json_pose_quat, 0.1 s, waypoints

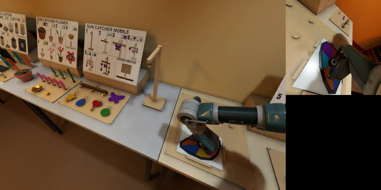R 433 -119 14, 1 1 -100, -6 -100 -1, 24, tips 17 19 107, 17 74 108, 7 43 74, -10 41 65, -22 39 59. Base. Camera 129 31 540, 65 28 -70, 40 -92 0
{"arm": {"position": [0.433, -0.119, 0.014], "rotation": [0.006, -0.999, 0.031, -0.003], "gripper": 0.024, "thumb": [0.017, 0.019, 0.107], "index": [0.017, 0.074, 0.108], "middle": [0.007, 0.043, 0.074], "ring": [-0.010, 0.041, 0.065], "little": [-0.022, 0.039, 0.059]}, "base": [0.000, 0.000, 0.000]}

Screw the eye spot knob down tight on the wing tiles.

{"arm": {"position": [0.433, -0.120, 0.014], "rotation": [0.006, -0.944, -0.329, 0.000], "gripper": 0.025, "thumb": [0.018, 0.019, 0.107], "middle": [0.007, 0.044, 0.073]}, "base": [0.000, 0.000, 0.001]}
